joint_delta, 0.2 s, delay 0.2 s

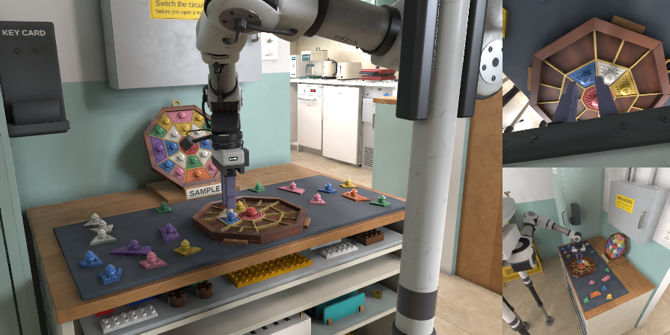R joints -95 108 112 116 82 63 -104, 561 299 67, 0 0 -100, 100 -2 0, 25. Torso joints 653. Base. Camera -309 513 365, 93 -29 -24, -30 -95 -3

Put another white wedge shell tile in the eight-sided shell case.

R533495498361473534574500 B500500500
